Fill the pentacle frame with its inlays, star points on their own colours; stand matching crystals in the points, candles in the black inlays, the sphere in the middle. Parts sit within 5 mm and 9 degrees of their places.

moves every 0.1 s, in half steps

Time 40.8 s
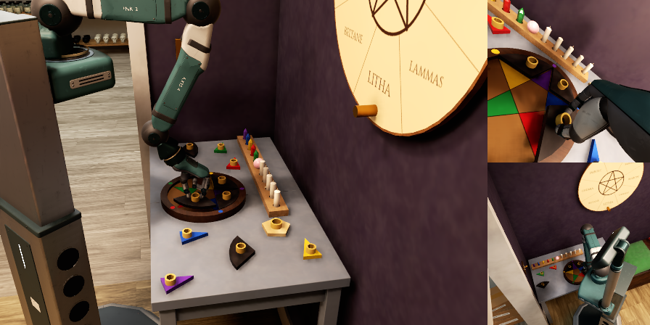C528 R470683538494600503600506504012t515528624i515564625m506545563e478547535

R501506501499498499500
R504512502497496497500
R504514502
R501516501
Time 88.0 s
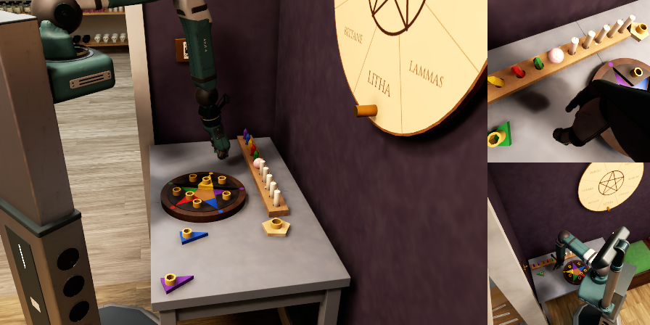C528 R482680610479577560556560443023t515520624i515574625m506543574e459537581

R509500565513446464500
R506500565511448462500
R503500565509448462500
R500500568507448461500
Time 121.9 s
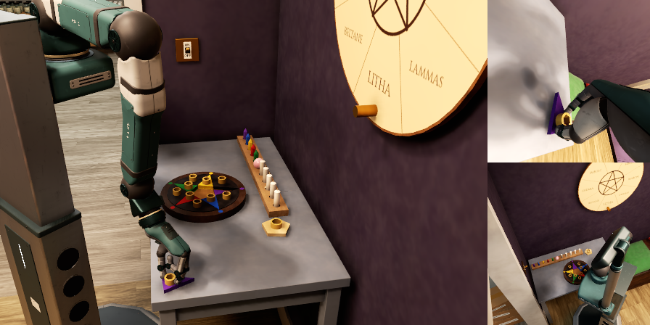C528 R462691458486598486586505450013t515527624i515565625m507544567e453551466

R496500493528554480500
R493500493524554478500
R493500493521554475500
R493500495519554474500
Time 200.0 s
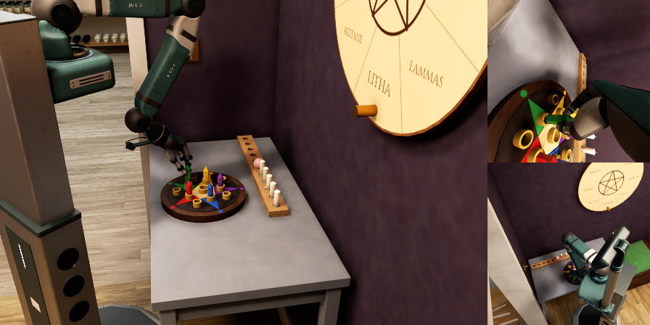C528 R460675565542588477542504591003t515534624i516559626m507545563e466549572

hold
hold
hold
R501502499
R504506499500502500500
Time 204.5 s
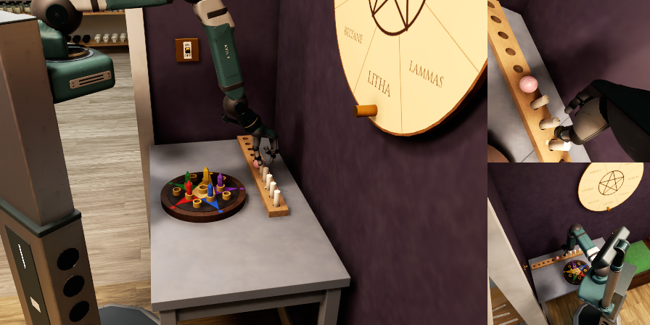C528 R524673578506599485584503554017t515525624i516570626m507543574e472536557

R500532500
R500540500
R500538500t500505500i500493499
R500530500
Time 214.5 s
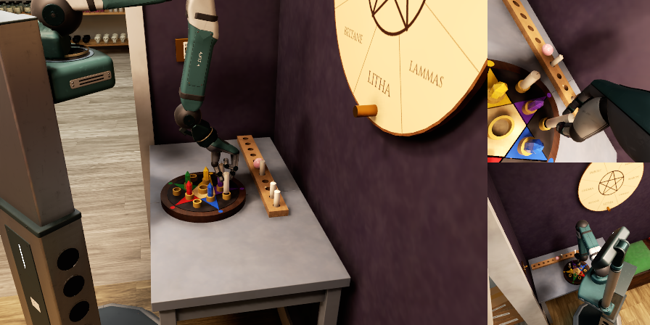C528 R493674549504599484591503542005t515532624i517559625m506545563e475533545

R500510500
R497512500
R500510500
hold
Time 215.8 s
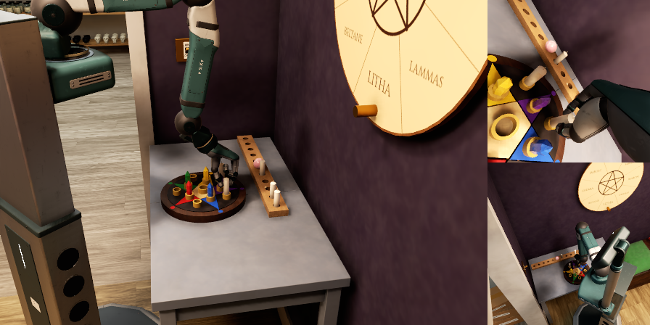C528 R492678550504599484591503542009t515529624i517562625m506545563e476537545

hold
Ri499503500m500500502
Ri499503500m500499506
Rt500499500m500499504
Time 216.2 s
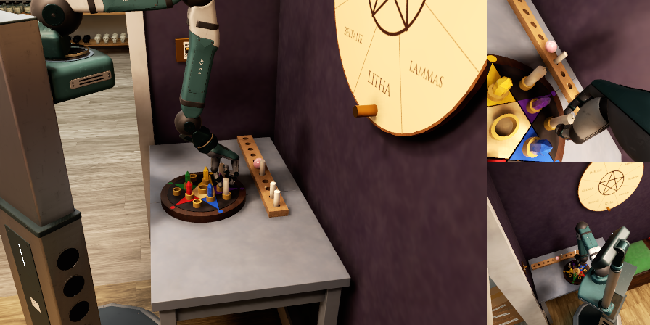C528 R492678550504599484591503542012t515528624i516565625m506544566e476537545

R499498499i499502500m500499506
R499484499m500501504
R503464500t500497500i500503500m500501504
R511446500500502500500m500500502
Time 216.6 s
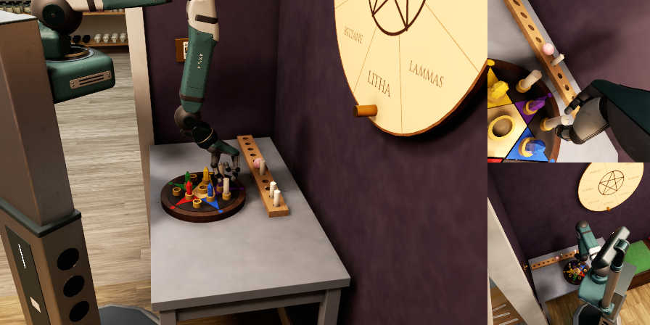C528 R493673550504599484591503542015t515526624i515568625m506545571e475533545

R524436502i500502500m500500502
R556438505500502500500m500500502
R586446508501502501500
R604468510500504503500m500500501
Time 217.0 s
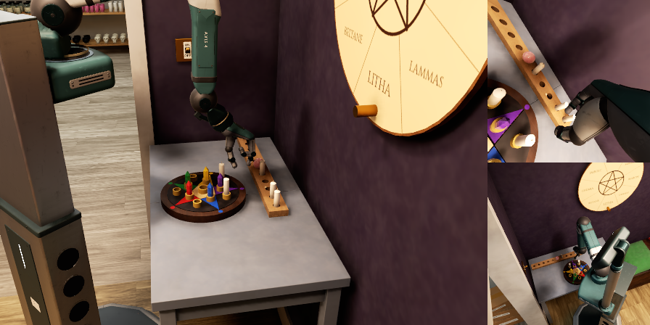C528 R507661551504599484592503540017t515525624i515570625m507544573e472520543

R611490512m500499501
R604510510500502500500
R587522509
R554536505501502499500
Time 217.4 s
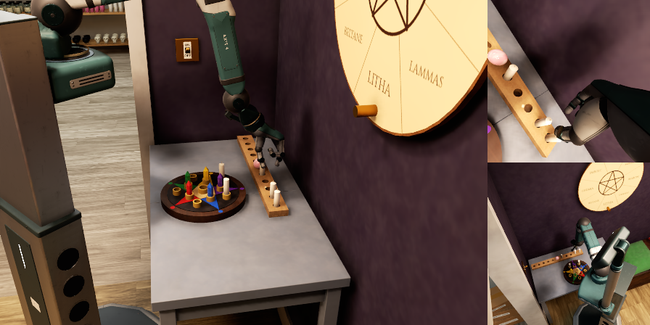C528 R527663553503599484592504539017t515525624i515570625m507543574e474525542

R521546502
R503546500
R499540501
R500524500
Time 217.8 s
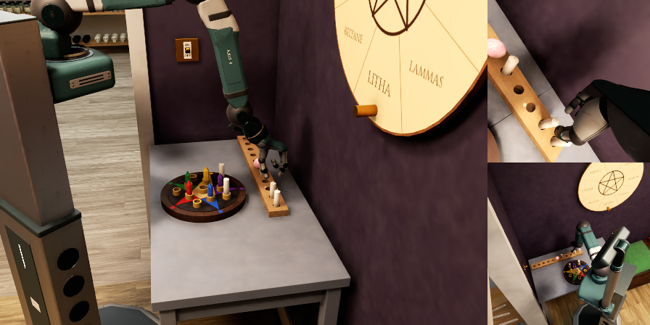C528 R528673553503599484592504538017t515525624i515570625m507543574e476535542

R500508500
hold
hold
R500516500
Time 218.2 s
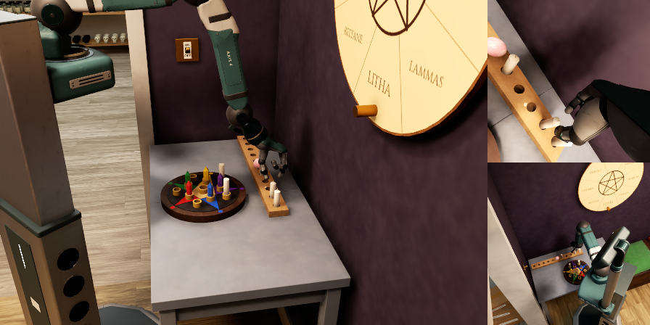C528 R529673553503599484592503538017t515525624i515570625m507543574e476536542

R500534500
R499540501
R499538501t500503500i500496500
R500530500
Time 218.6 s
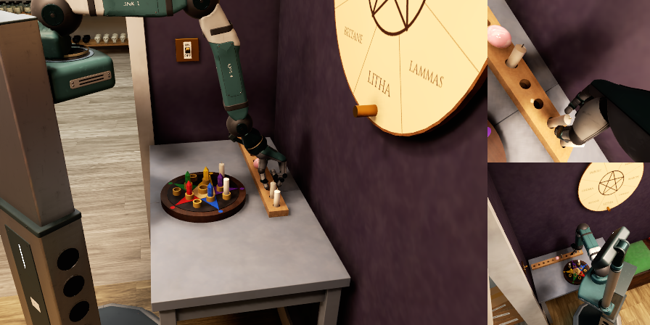C528 R528682553503599484592503538015t515526624i515568625m507543574e477543543

R500520500i500496500
R500510500t500503500i500495500
hold
Rt500503501i500495500
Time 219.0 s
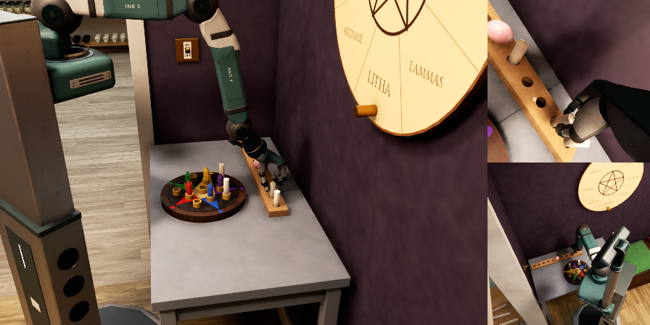C528 R528684553503599484592503538009t515529624i515563625m507543574e477546543

Rt500503501i501495500
Rt500503500i501495500
Ri500497499
R500498500t501510497i501491497m500500498
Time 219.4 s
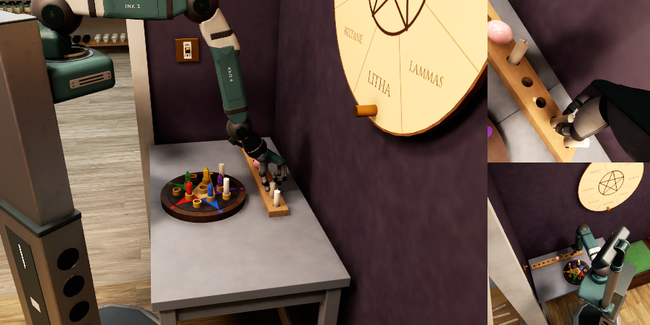C528 R528684553503599484592503538007t515530625i516560626m507543574e477546543

R500486500t501516495i502485494m500500497
R500470500t501518493i503483493m500500497
R497456500t501518494i503482493m500500497
R490444498m500500497
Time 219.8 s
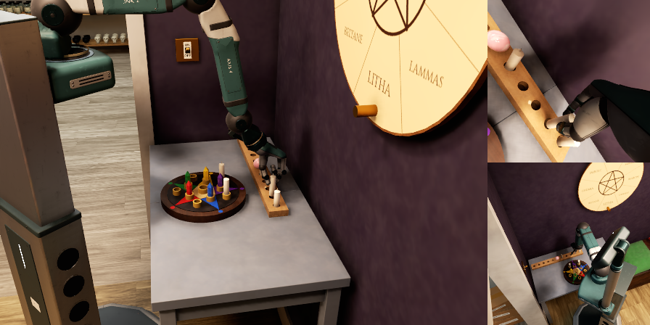C528 R528678553503599484592503538004t515532624i516559625m507544571e477540543

R471430492t501515496i502485495m500500497
R447422484t501514496i502487496m500500497
R422432477499502501500t502515496i503485495m500500497
R405452474t502517494i503483493m500500497
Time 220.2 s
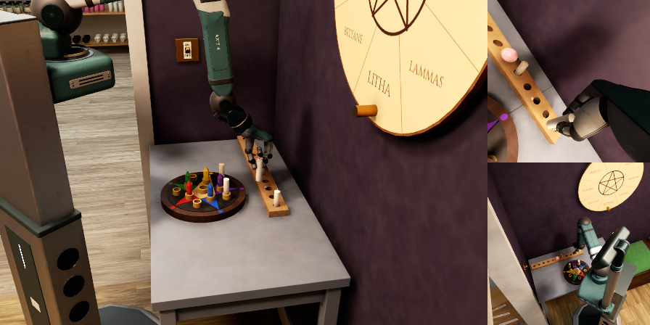C528 R517663550503599484593503538005t515532624i516559626m507544567e473523541

R394474470500502500500t502518494i503482493m500500497
R389492469500504500500m500500497
R387500469m500501498
R388504470500504503500
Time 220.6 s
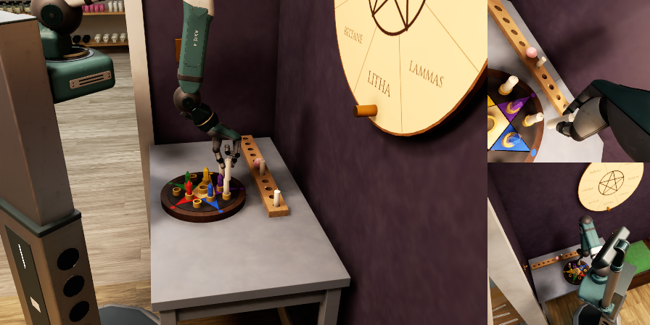C528 R491659543503599484593503536005t515532624i516559625m507544563e472518539

R391512470500504503500
R398524472500504500500
R424540477500504500500
R454552485t502515495i503485494
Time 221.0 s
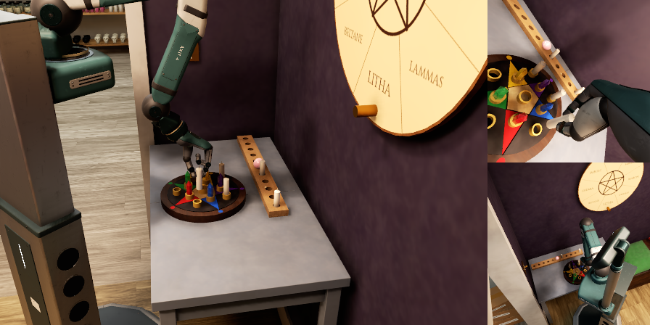C528 R472666538502599484595503533005t515532624i516559625m507545563e475528537

R480548494t501513496i502487495m500500499
R493536498t501507498i501492497
R500520500
hold
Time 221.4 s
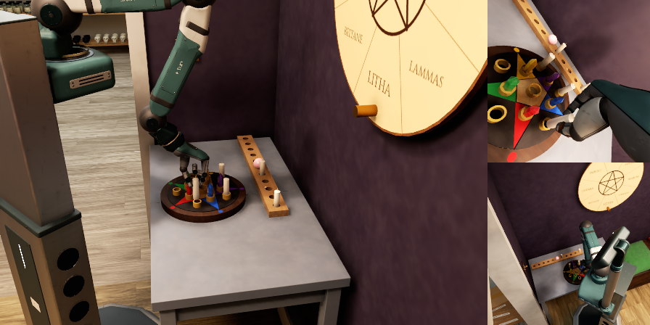C528 R470672538502599484595503532006t516531624i516559625m507545562e477537537

Ri501492498
hold
hold
R503504500
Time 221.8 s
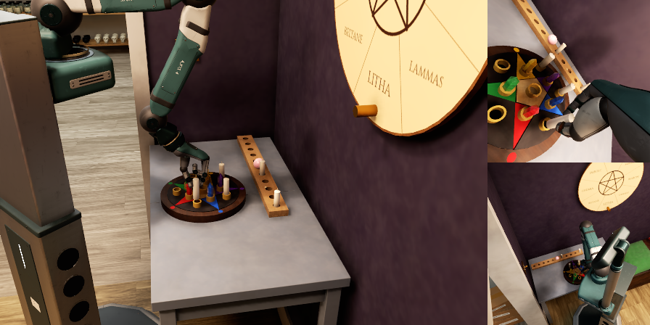C528 R470672538502599484595503532006t516532624i516560626m507545562e477537537

R503508500
R503508500
R500510500
R499512501
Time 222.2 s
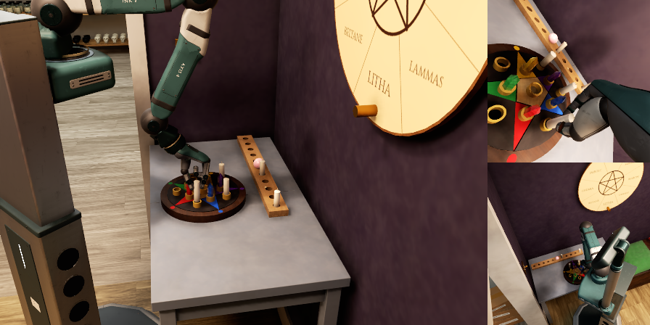C528 R471674538502599484595503532006t516532624i516560626m507545562e477539537

R500512500
R500508500
hold
hold
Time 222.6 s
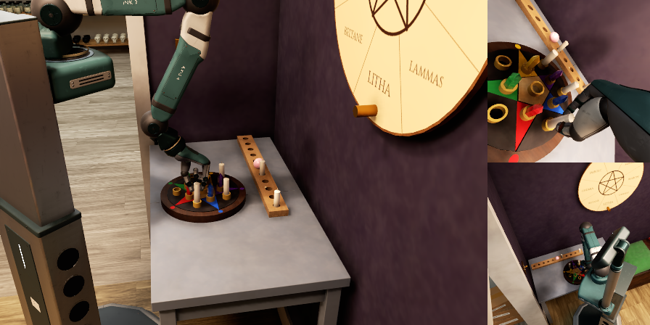C528 R471676538502599484595503533006t516532624i516560626m507545562e477541537

hold
R500506500
R500510500t500506499i501493498
R500512500t500502499i500498499
R500510500t500499500i500501500
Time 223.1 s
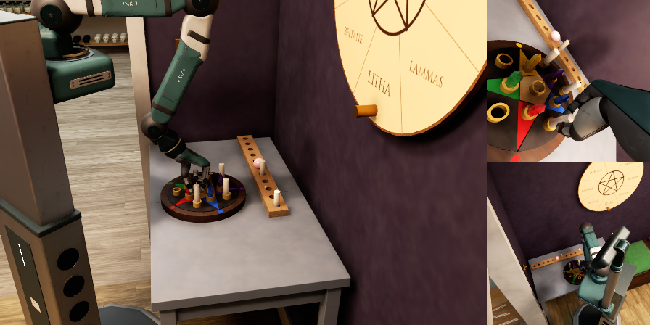C528 R471677538502599484595503533006t516531624i516560626m507545562e478543537

Rt500497500i500503500
Rt500495500i499505500
hold
Rt500499500i500504500m500500502
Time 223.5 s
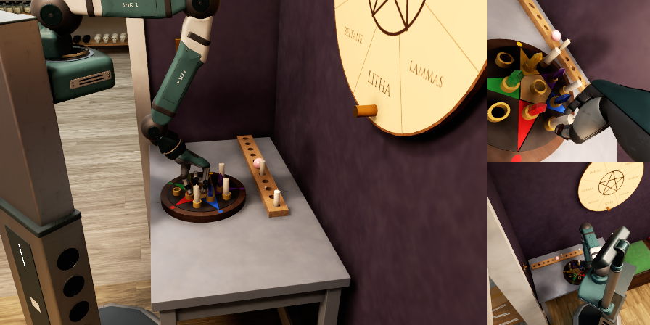C528 R471678538502599484595503533013t515527624i515565626m507545562e478543537

Rm500499507
Rm500499505
R500496500m499499508
R500482500
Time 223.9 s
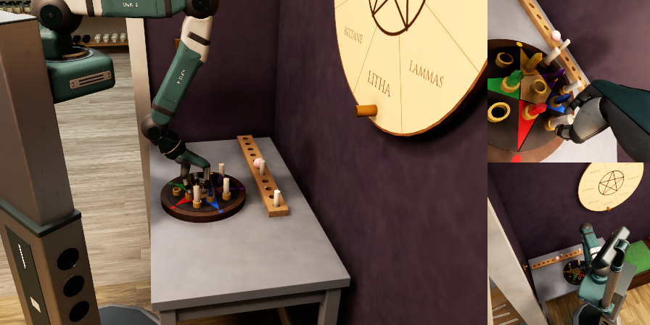C528 R471678538502599484595503533013t515527624i515567626m507543569e478543537

R503464500t500497500i500502500m500500505
R516448499
R535442500500502500500
R573458503m500500501
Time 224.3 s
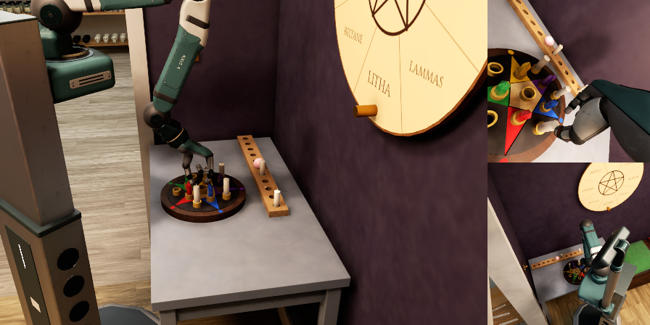C528 R475668538502599484595503532017t515525624i515569626m507543573e476531537

R606482506
R623494506500502500500
R629496507
R627498505500502500500
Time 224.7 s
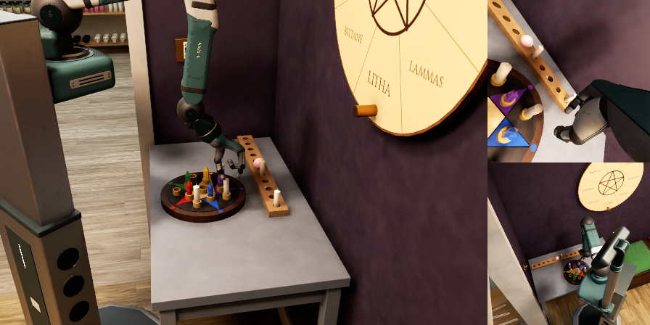C528 R500666539502599484595503531017t515524624i515569626m507543574e474524535

R627500505500502500500
R623506506
R612516506
R575532504
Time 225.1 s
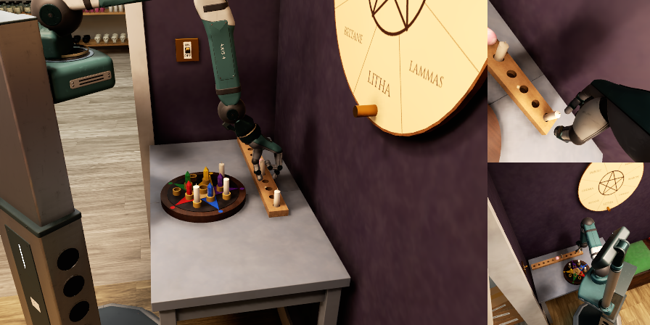C528 R526667541501599484595504530017t515524624i515569626m507543574e476529535

R537540501
R511528500
R501510501
R499502501
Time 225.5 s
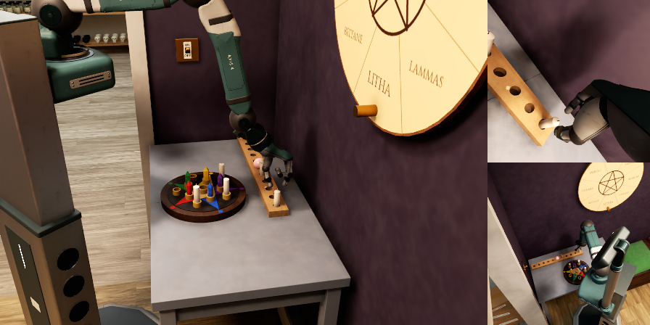C528 R531673541501599484595504530017t515524624i515569626m507543574e477536535

hold
hold
hold
R500516500
R500534500
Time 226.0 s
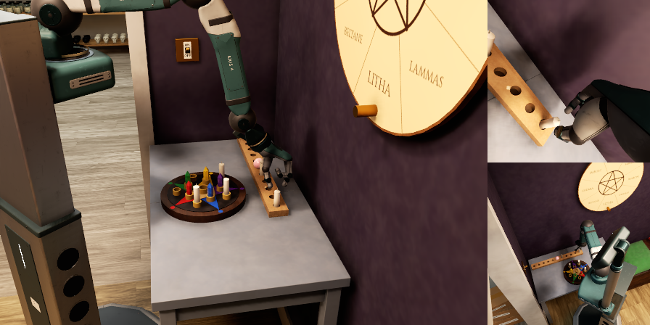C528 R531674541501599484595503530017t515524624i515569626m507543574e477537535

R500540500
R500538500t500505500i500494500
R500530500
R500520500i500494500
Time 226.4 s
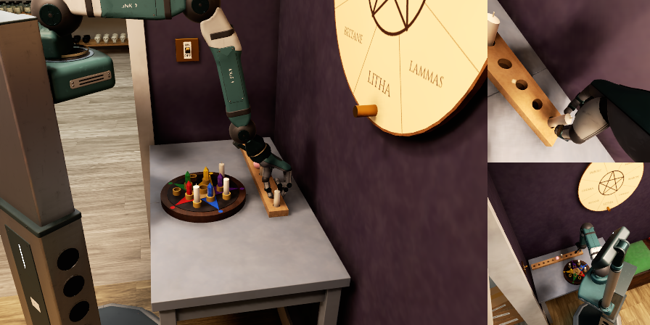C528 R531682541501599484595504530012t515528624i515565626m507543574e478545535

R499510501t499504500i500494500
Ri500494500
R500500500t500504500i501493500
Rt501503499i501495498
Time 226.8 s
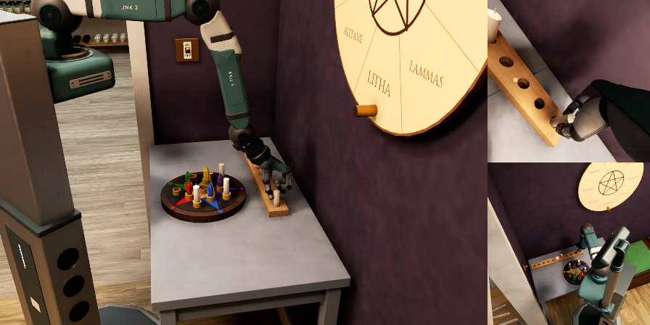C528 R531684541502599484595503530007t515530625i515560626m507543574e478546535

Rt501510497i502489496m500500498
Rt502517494i503484493m500500497
R500498500t502519494i503483493m500500497
R500484500i503482493m500500497
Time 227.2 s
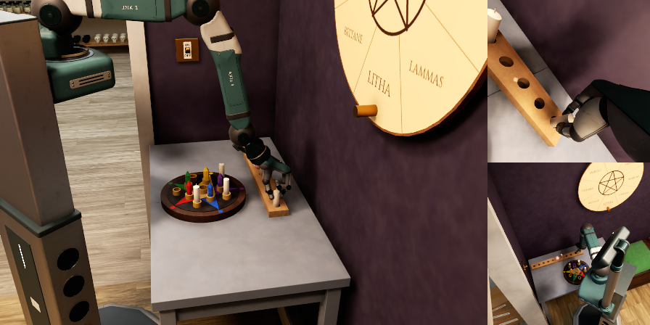C528 R531684541502599484595503530005t515531624i516559625m507543571e478546535

R500468500m500500497
R497450503m500500497
R490438507m500500497
R471422516500496500500
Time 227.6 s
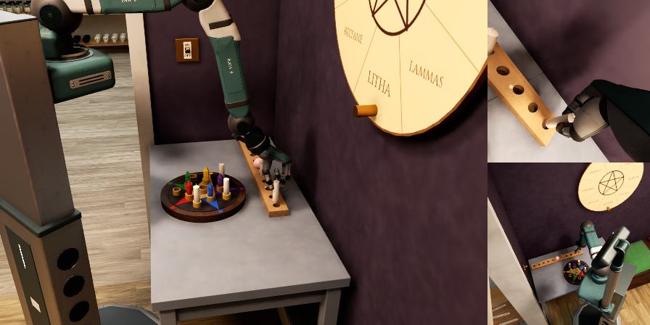C528 R530674542502599484595503530005t515531624i517558625m507543568e477536535

R448412526500494500500t502518494m500500497
R425422539499490501500
R406442549500486503500m500500497
R396466555500484503500
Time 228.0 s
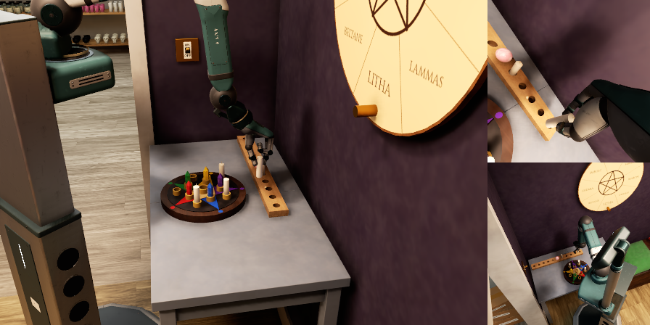C528 R515657549503599484593503537005t515532624i517559625m507543565e471518541

R393484558500482500500
R390496561500478500500m500501499
R389500562499476501500
R389502562500474503500
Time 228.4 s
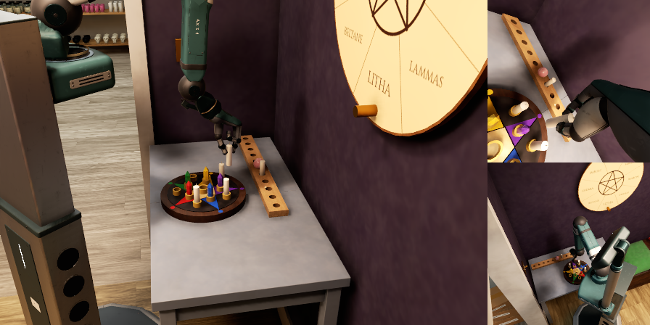C528 R492655561506599485586503551005t515532624i517559625m507544563e467514552

R390504561501474501500
R394520559500472500500
R402540555500472500500
R426558541501478501500
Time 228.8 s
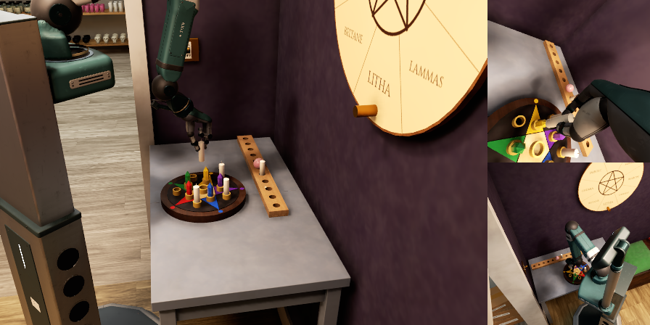C528 R472658572509599486575503566005t515532624i517559625m507544563e462520568

R454566526501486501500
R477558513
R493540507
R497520503
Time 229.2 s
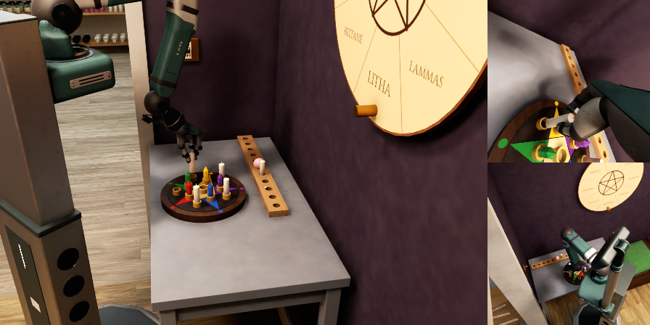C528 R463671576509599487569503572005t515532624i517559625m507544563e463533574

R499506501
Rt503518494m500501500
hold
hold
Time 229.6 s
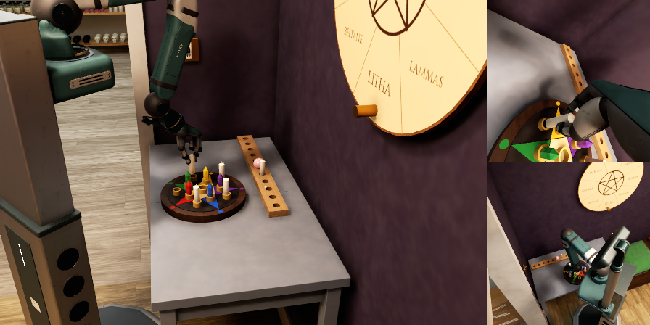C528 R463672577509599487569503572005t516532624i517559626m507545563e463534575

R501504501
R503508503
R503510503
R500510500
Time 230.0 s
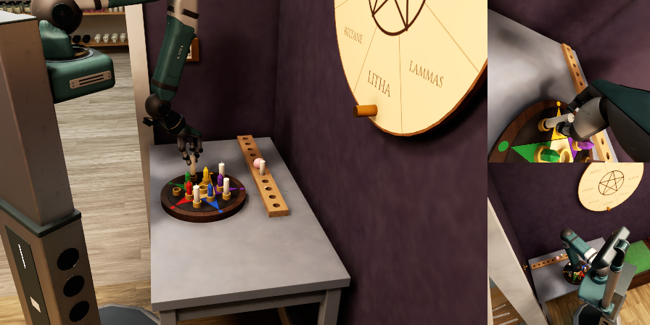C528 R464673577509599487569503572005t516532624i517559626m507545563e463535575

R499512499
R500512500
R500508500
hold
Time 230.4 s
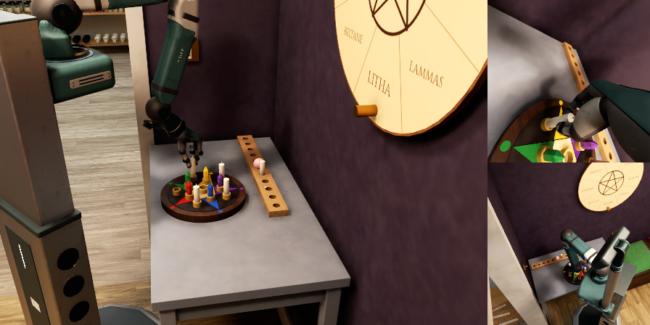C528 R464676577509599487569503572005t516532624i517559626m507545563e463538575

R500500500
hold
R500500500
R500506500
R499510499t502514496i501487495
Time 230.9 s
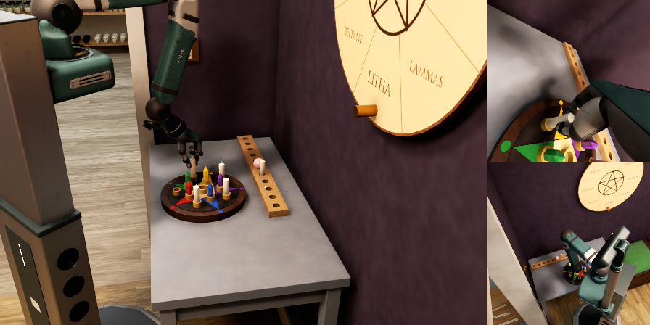C528 R464676577509599487569503572005t516532624i517559626m507545563e463538575

R497512500t501505499i500495499
R499510501t500499500i500501500
Rt500497500i501503500
Rt500495500i501504500
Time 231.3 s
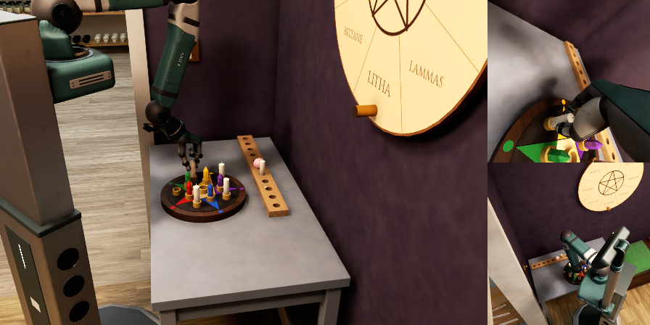C528 R463678577509599487569503572009t516530624i516561626m507545563e463541575

Rt500495500i500507500m500498503
Rt500498500i499505500m500499506
Rt499500500m499500507
Rm499500506
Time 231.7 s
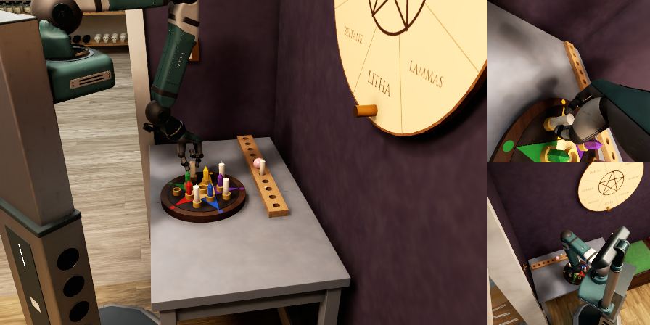C528 R463678577509599487569503572015t516526624i516567626m507544568e463541575

R500498500m500500505
R500482500m500499504
R503462500t500498500i499502499m500500502
R514448503m500500501
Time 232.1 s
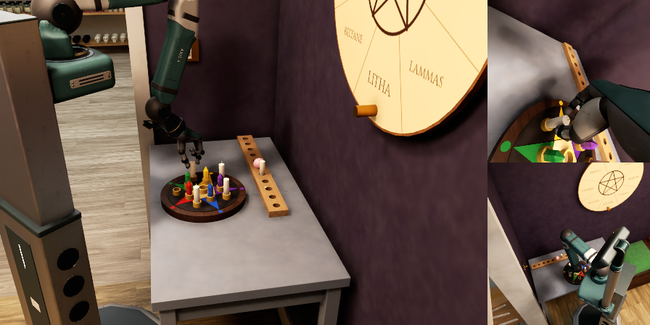C528 R463674577509599487569503572014t515526624i516567626m506543574e463536575

R534444507500504500500i499502500
R570460514500508500500
R602480523500510500500
R621494528500510500500
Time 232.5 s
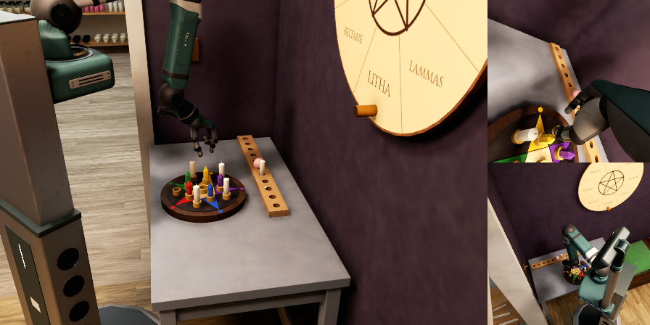C528 R477666580509599487572503569017t515525624i515570626m506544574e463525570

R625498526500510500500
R623498528500508500500
R622500526500508500500
R619506526500506500500
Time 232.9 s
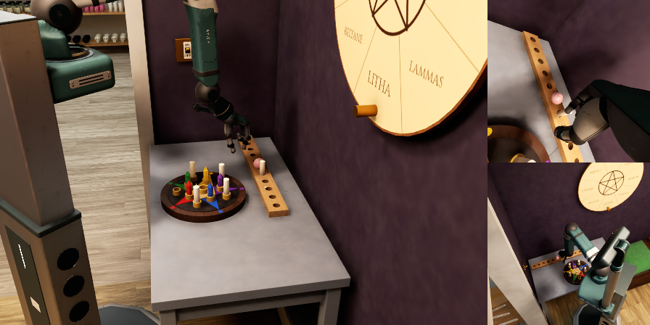C528 R504666587507599486577504564017t515525624i515570626m506544574e466526565

R608516523500506500500
R573530514
R535540506
R513528502
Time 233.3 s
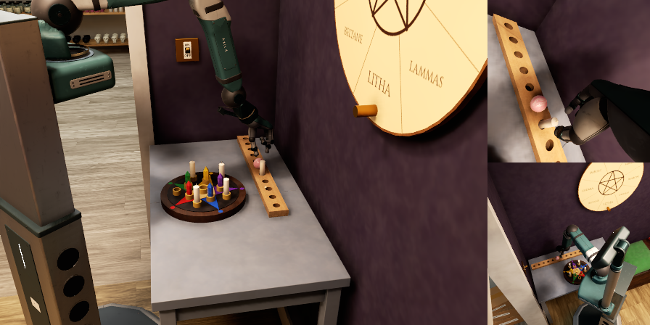C528 R520670590506599485579505561017t515525624i515570626m506544574e469536564

R503510500
R497502500501500499500
hold
R500502500
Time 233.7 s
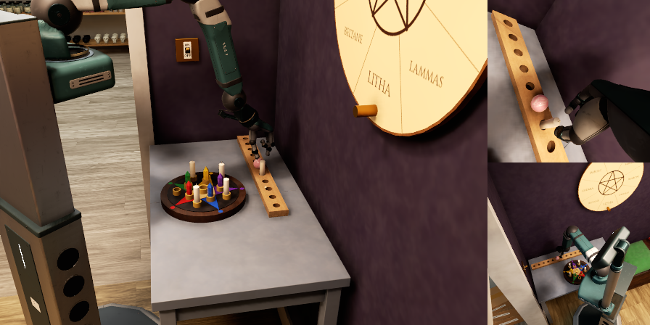C528 R521673590507599486579504561017t515525624i515570626m506544574e469537564

R500516500
R500532500
R500540500
R500538500t500505500i500494500
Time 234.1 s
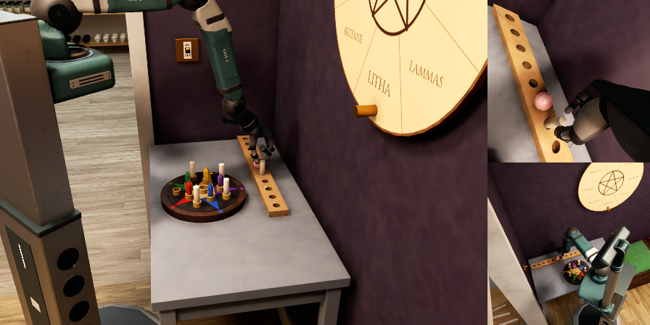C528 R521679590507599485579504561017t515525624i515570626m506544574e470543564

R500528500501500499500
R500520500t500505500i500494500
Rt500504500i501494500
R500504500t500504500i501494500
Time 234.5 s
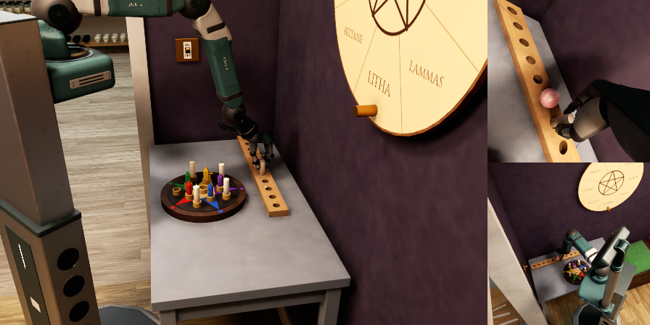C528 R521684590507599486579503561008t515530624i515563626m506544574e470547564

R500500500t500504500i501494500
Rt500503499i500496498
Rt501510497i501489496m500500498
Rt502516494i503484493m500500497
